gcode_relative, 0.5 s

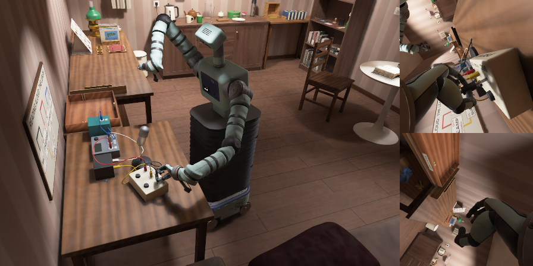R 370 -326 326, -57 -69 -44, 76 -65 4, 16, tips 14 20 91, 14 59 92, 5 36 62. L 640 363 100, 83 -36 -43, 37 93 -6, 4, tips 16 -27 90, 16 -48 92, 5 -38 52. Base. Camera 1014 1300 998, -45 -70 -55, -85 52 4

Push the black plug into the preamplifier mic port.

T1 G91 G1 X0.0 Y0.0 Z0.0 A0.0 B0.0 C0.0 S15.5
T2 G91 G1 X-0.7 Y0.3 Z-3.9 A0.0 B0.0 C0.0 S0.0
